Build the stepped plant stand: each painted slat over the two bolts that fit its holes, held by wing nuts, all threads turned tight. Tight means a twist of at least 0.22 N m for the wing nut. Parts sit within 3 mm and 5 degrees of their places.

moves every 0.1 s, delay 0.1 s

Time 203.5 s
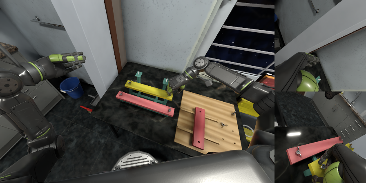C552 R554628348500600500403500474020t515522624i515570626m507543574r490540566l478539560e612572294 L445556342586511549549460423096t515512623i521394624m504394625r487393622l472396602e414612269 E492552

R496499512
R500499512e492498510
R505499511
R510498510
R514499506
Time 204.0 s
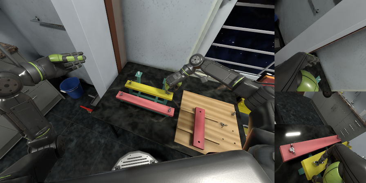C552 R553628354500600499404500474022t515522624i515574626m507543574r490540566l478539560e609572299 L445556341586511549549460423096t515512623i521394624m504394625r487393622l472396602e414612269 E492552

R517499502i500495499
R518499495i500493499
R516499488i501492499
R509500482i501492499
R501500479
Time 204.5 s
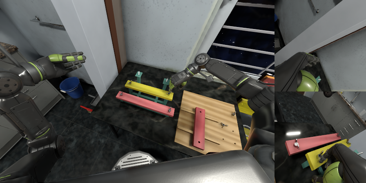C552 R561628353500600500403500474021t515522624i514571625m507543574r490540566l478539560e613570294 L445556341586511549549460423096t515512623i521394624m504394625r487393622l472396602e414612269 E492552

R492500481i501497499
R486500487i501500500
R482500494i501503501
R482500501i500505501
R485500507i499506501
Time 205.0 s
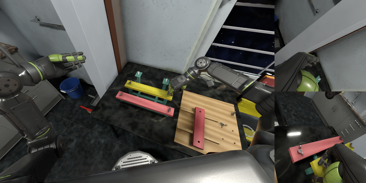C552 R555628347500600500403500474017t515522624i516565624m507543574r490540566l478539560e613571294 L445556342586511549549460423096t515512623i521394624m504394625r487393622l472396602e414612269 E492552

R490499511i499507501
R495499513i499507501
R500498514i499506501
R506498513i498504500
R510498510
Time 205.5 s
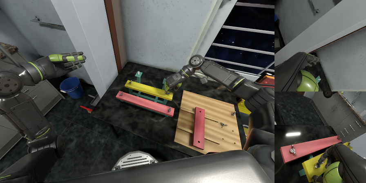C552 R552629353500600499404500474022t515522624i516575626m507543574r490540566l478539560e609573299 L445556342586511549549460423096t515512623i521394624m504394625r487393622l472396602e414612269 E492552

R514499506i499498500
R517499501i500495500
R518499495i500493500
R517499489i501490499
R511500482i502489499e513493488
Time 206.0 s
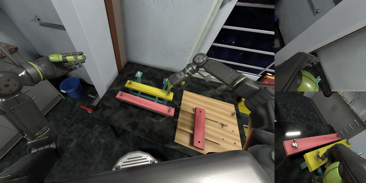C552 R559628355500600500403500474024t515522624i513578626m507543574r490540566l478539560e612572296 L445556341586511549549460423096t515512623i521394624m504394625r487393622l472396602e414612269 E492552

R503500478i502490499
R493499481i501494499
R486500486
R482500494i500502500
R482500501i500504501
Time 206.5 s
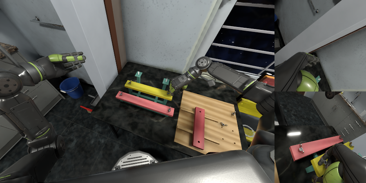C552 R557629347500600500403500474017t515522624i515564624m507543574r490540566l478539560e614570293 L445556341586511549549460423096t515512623i521394624m504394625r487393622l472396602e414612269 E492552

R485500507i500506501
R490500511i499507502
R495499513i499508501
R500498514i499506501
R506498513i499504500
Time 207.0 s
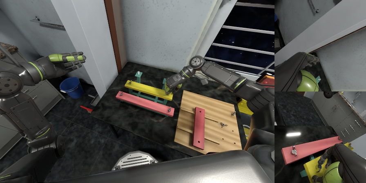C552 R552629352500600499404500474020t515522624i516572626m507543574r490540566l478539560e609572298 L445556342586511549549460423096t515512623i521394624m504394625r487393622l472396602e414612269 E492552

R511499511i499501500
R514499507
R517498502i499496500
R518498495i500493499
R517499488i500491499
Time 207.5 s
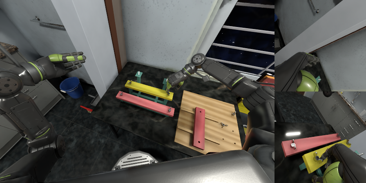C552 R558629355500600500403500474025t515522624i514579626m507543574r490540566l478539560e610572297 L445556341586511549549460423096t515512623i521394624m504394625r487393622l472396602e414612269 E492552

R510500482i502489499
R502500478i502491499
R493499481i501493499
R487500486i501498500
R483500494i500502501
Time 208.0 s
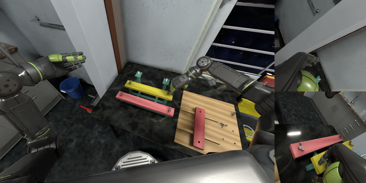C552 R559629348500600500403500474017t515522624i515565624m507543574r490540566l478539560e614571292 L445556341586511549549460423096t515512623i521394624m504394625r487393622l472396602e414612269 E492552

R482500502i500505501
R485500508i499506501e491501511
R489500511i499507501
R494499507i499506501
Ri499506501
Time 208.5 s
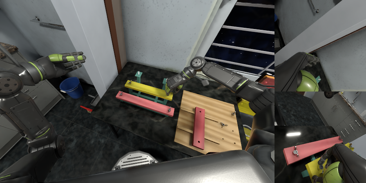C552 R552629350500600499404500474019t515522624i516569625m507543574r490540566l478539560e611572296 L445556342586511549549460423096t515512623i521394624m504394625r487393622l472396602e414612269 E492552

hold
Ri499504500
R500498501i499502500
R500497507
R500496512
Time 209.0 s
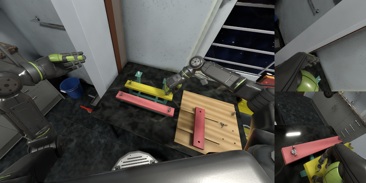C552 R552629351500600499403500474021t515522624i515573626m507543574r490540566l478539560e610572297 L445556341586511549549460423096t515512623i521394624m504394625r487393622l472396602e414612269 E492552

R504497513i499499500
R509498510501500500500i499498499
R514498506i499496499
R517499501
R517499494i500493499
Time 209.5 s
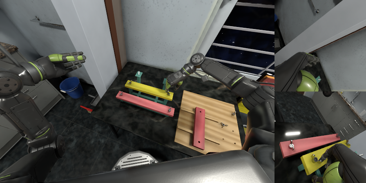C552 R556629356500600500404500474023t515522624i514576626m507543574r490540566l478539560e609572298 L445556341586511549549460423096t515512623i521394624m504394625r487393622l472396602e414612269 E492552

R515498489
R510494490i501492499
R503489493i501493499
R495487494i501496500
R489489493i501501501
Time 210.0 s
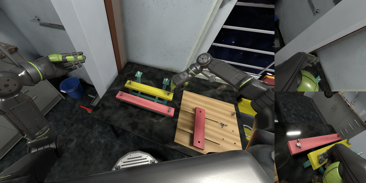C552 R561626353500600500403500474019t515522624i515569625m507543574r490540566l478539560e612570295 L445556341586511549549460423096t515512623i521394624m504394625r487393622l472396602e414612269 E492552

R484494489i500503501
R481498487
R485503489
R492508494i500501500
R497510497
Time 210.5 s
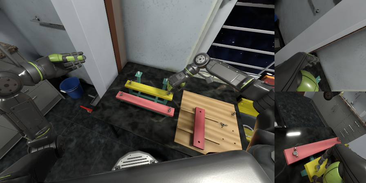C552 R554625348500600500403500474020t515522624i515571625m507543574r490540566l478539560e613571294 L445556341586511549549460423096t515512623i521394624m504394625r487393622l472396602e414612269 E492552

R499509499e498501502
R498506501
R496502503
R495499505
R496498506
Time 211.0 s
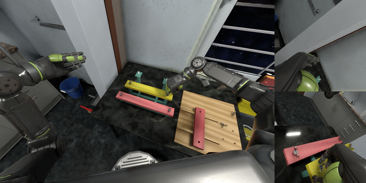C552 R552629349500600500403500474020t515522624i515571626m507543574r490540566l478539560e612572295 L445556341586511549549460423096t515512623i521394624m504394625r487393622l472396602e414612269 E492552

R497498504
hold
hold
Ri499501500
Rt500506500i499494500
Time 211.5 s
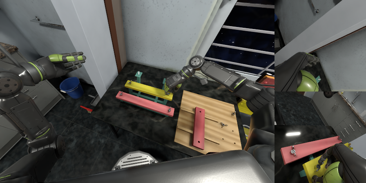C552 R552629351500600500404500474020t515522624i516571625m507543574r490540566l478539560e611572297 L445556341586511549549460423096t515512623i521394624m504394625r487393622l472396602e414612269 E492552

R499499500500501500500t500512500i500488500
Rt500512500i500488500
R500499500501502500500t500503499i500494498
R500500499501503500500t500508498i501488497m500500498r500500498l501500498
R499501499500505500500t501512496i502484495m500500497r500500497
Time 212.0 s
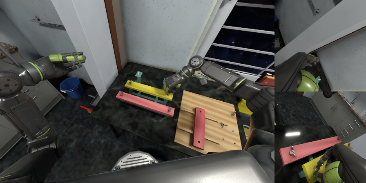C552 R551629351500600500403500475007t515532624i515565626m507543574r490540566l478539560e611572296 L445556342586511549549460423096t515512623i521394624m504394625r487393622l472396602e414612269 E492552

R498501499500508500500t501514496i503482495l501501497
R499501499500512500500t502510497m500500497r500500497
R500501498500516500500m500500497r500500497l501500497
R501502498500522500500m500500497l500500498
R501502498500528500500i501489496m500500497r500500497l500500498
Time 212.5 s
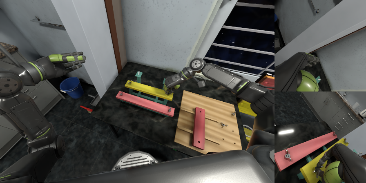C552 R550629351500600500400500496000t513540622i517557625m507544569r490540561l479540555e615571292 L445556341586511549549460423096t515512623i521394624m504394625r487393622l472396602e415612269 E492552

R501502498500534500500t503507498i501490496m500500497l500500498
R501503498500540500500
R501503498500540501500m500500497r500501498l500501498
R501503498500537501500
R501503497499536501500
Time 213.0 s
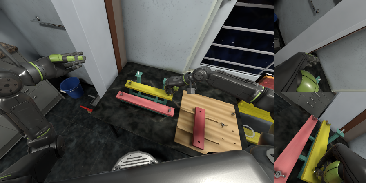C552 R550629351500600501418500557000t513540622i516556624m507544565r491541558l479540553e621568284 L445556342586511549549460423096t515512623i521394624m504394625r487393622l472396602e414612270 E492552

R501503497499537501500i502489497m500501498r499501499l500501499
R501503498500538501500
R500503498500541500500
R500503497500544500500i501491496r500501499
R500503497500547501500t506504499i500494497
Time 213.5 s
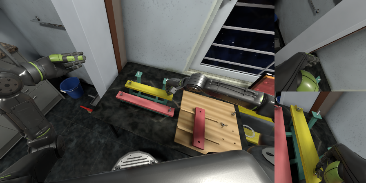C552 R549629351500600501475500597000t509540622i517554625m507545563r490542557l478542552e619574285 L445556342586511549549460423096t515512623i521394624m504394625r487393622l472396602e414612269 E492552

R500502497499548501500t507502500i500496498r500501499e474526522
R500502497499543500500
R500502497500536499500t510502500i500494498
R500502497500529500500t511503500
R500502497499523500500
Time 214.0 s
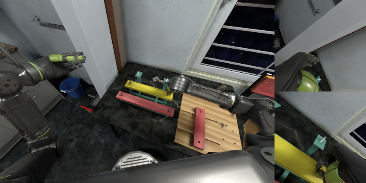C552 R549629351500600501547499589000t504542621i518554624m507545563r490543556l478542551e606585294 L445556341586511549549460423096t515512623i521394624m504394625r487393622l472396602e414612269 E492552

R500502496499514499500t512502501e488505509
R500502495499507499500i499496498
Rt513500502i499497499
hold
R500499499500500500500t513498502i499498499
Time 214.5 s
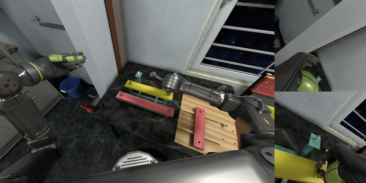C552 R549629351500600501560500580000t502543620i518554624m507545563r490543556l478542551e603586296 L445556341586511549549460423096t515512623i521394624m504394625r487393622l472396602e414612269 E492552

hold
R500499498m500500501
hold
hold
R500499499500500500500
hold
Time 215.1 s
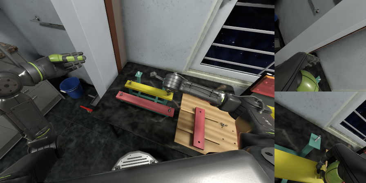C552 R549629352499600501559500581000t502542620i518553623m507545563r490543556l478542551e603585296 L445556341586511549549460423096t515512623i521394624m504394625r487393622l472396602e414612269 E492552

hold
hold
R500499499500500500500
hold
hold
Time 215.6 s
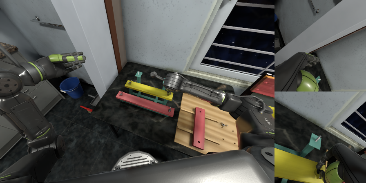C552 R549629352499600500558501582000t502541621i518552623m507545563r490543556l478542551e604585297 L445556341586511549549460423096t515512623i521394624m504394625r487393622l472396602e414612269 E492552

hold
R499500496500491499500t511500501i499500500r500500501
R500501494500479498500t510496502i498505501m499500502r500499502l500500501
R500498495500473499500t509489503i498512502m499499507r500499504l501498506
R500494496500473500500t508484503i498515502m499499509r500499505l501498507
R500487497500477500500t508482504i498516502r500499504
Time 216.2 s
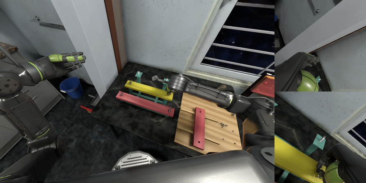C552 R549629351500600499531501595000t507540621i517557624m506544568r490542559l479540555e611580291 L445556341586511549549460423096t515512623i521394624m504394625r487393622l472396602e414612269 E492552

R498481497500482500500t510481504i498512501m500500505l500499504
R498480498501490500500t510485502i498508500m500500502r500500502l500500502
R499484499t504496500i500501500r500500502l500500501
R500491499t499502500i500498500r500500502
R500496500500500500500t497505500i500496500r500500502
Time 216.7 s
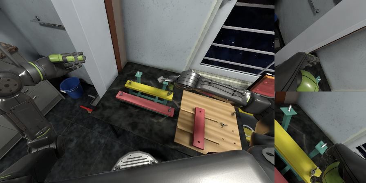C552 R549621351500600500510500600023t518520625i515572626m506544574r490541564l478539560e615575290 L445556342586511549549460423096t515512623i521394624m504394625r487393622l472396602e414612269 E492552

hold
hold
Rr500499501
Rt500496500i501505501m500500504
Rt500485502i502516502m499504521
Rt500473501i504527501m498525543
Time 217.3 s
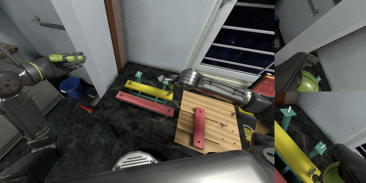C552 R549621351500600500510500600020t515522625i515573626m506543576r490540566l479539560e615575290 L445556342586511549549460423096t515512623i521394624m504394625r487393622l472396602e414612269 E492552

Rt500469498i507529498m498549546
Rt500478497i506520497m500557529
Ri505510498m502536509
Rt500496499m502520500
hold
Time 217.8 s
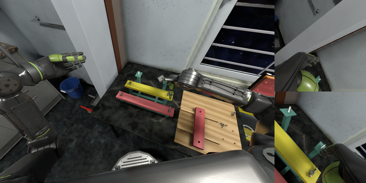C552 R549621351500600500510500600096t515489623i523606624m505600626r490540566l479539560e615575290 L445556342586511549549460423096t515512623i521394624m504394625r487393622l472396602e414612269 E492552

hold
R505493493t500509501i500494501m500494500
R512488487500498498500t500511501i500488501m500488500
R521491478500490494500t500514501i500489500
R526499472500482491500t500510500m500489500
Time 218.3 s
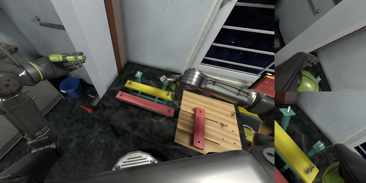C552 R553618347502600500507500600083t515498624i524595627m506597626r490540566l479539560e620571284 L445556341586511549549460423096t515512623i521394624m504394625r487393622l472396602e414612269 E492552

R527506470501477488500t500504500i500495499m500496500
R526509471502474486500t500503500m500495500
R525510472503473486500t500503500i500499500m500499499
R524512472505474487500t500508500i500499500m500497499r500500499l500500499
R524513472506474487500t500502500i500499500m500499500r500501500l501500500
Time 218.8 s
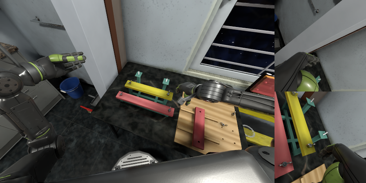C552 R568622333524597510463500593068t515506625i524589625m506589625r490540566l479539560e630555265 L445556342586511549549460423096t515512623i521394624m504394625r487393622l472396602e414612269 E492552

R524514472507473488500t500506500i500495500m500496500r500500499l500500499
R525515473509473489500t500497500i500499500m500499500r500500501l500500501
R525516472509475490500e500470473
R522515474508478492500e500482473
R519514478508481494500
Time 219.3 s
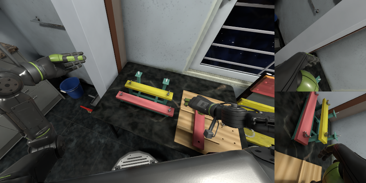C552 R582630320532587537424500565064t515508625i524587625m506587625r490540566l478539560e632538249 L445556342586511549549460423096t515512623i521394624m504394625r487393622l472396602e414612270 E492552

R518513481507484495500t500499500
R515513483505488497500
R512512486503492498500
R510510488502494498500
R510510489502494498500
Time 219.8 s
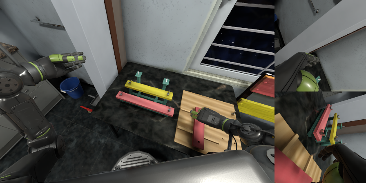C552 R590637312526581553411499546066t515506625i524587625m506588625r490540566l478539560e631541238 L445556342586511549549460423096t515512623i521394624m504394625r487393622l472396602e414613270 E492552

R510510489503494498500e498512478
R509513490e499509493
R508516490e501503509
R505512494500499500500e502499513
hold
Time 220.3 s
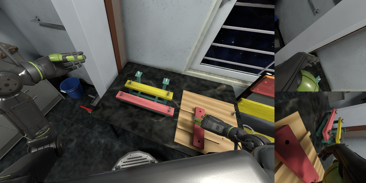C552 R595644307524578557408499540066t515506625i524587625m506588625r490540566l478539560e631544236 L445556342586511549549460423096t515512623i521394624m504394625r487393622l472396602e414612270 E492552

hold
hold
R498509500e502504515
R497521501e503510531
R497525502e503512534
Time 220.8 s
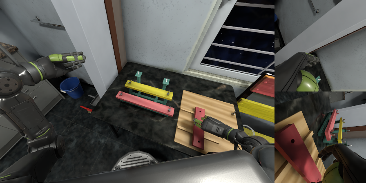C552 R595646307524578557408499539066t515506625i524587625m506588625r490540566l478539560e632545238 L445556342586511549549460423096t515512623i521394624m504394625r487393622l472396602e414612270 E492552

R498522501e500512529
R499512500e499507518
hold
hold
hold
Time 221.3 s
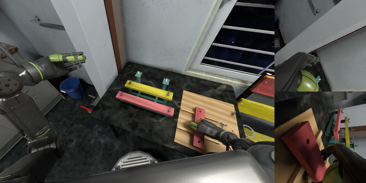C552 R594655307524578557408499539066t515506625i524587625m506588625r490540566l478539560e632549250 L445556342586511549549460423096t515512623i521394624m504394625r487393622l472396602e414612269 E492552

R499499499t500504500i500495500m500495500
hold
Rt500504500i500495500m500495500
Rt500504500i500495500m500495500
Rt500504500i500495500m501495500
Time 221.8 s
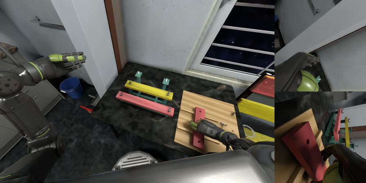C552 R594655307524578557408499539057t515510625i524582625m506582625r490540566l478539560e632549250 L445556342586511549549460423096t515512623i521394624m504394625r487393622l472396602e414612270 E492552

Rt500504500i500495500m501495500
Rt500506500i500497500m500498500r500500499l501500499
Rt501524497i499490499m499491498r500500497l501500498
Rt503539490i498483497m499484495l501500497
Rt504543487i498479496m499481494r500500497
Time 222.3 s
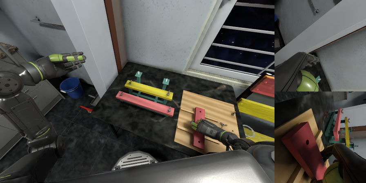C552 R594655307524578557408499539050t515514625i523579626m506579625r490540564l479539558e632549250 L445556342586511549549460423096t515512623i521394624m504394625r487393622l472396602e414612270 E492552

Rt504543486i498476495m500478493r500500497l500500497
Rm500477493r500500497
Rr500500497l500500498
Rr500500497l501501498
hold
Rr500501497l500501498
R499497500
R499493500
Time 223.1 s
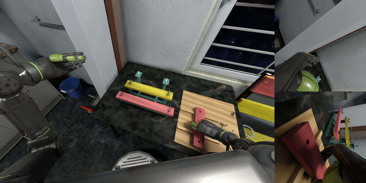C552 R594655307524578557408499539049t515515625i524579626m507579625r491540558l479540553e632549250 L445556342586511549549460423096t515512623i521394624m504394625r487393622l472396602e414612270 E492552

R499486499r499501499l500501498e499490492
R499480500
R497471506500502500500
R494464515501504500500r500502499
R490465520501505500500
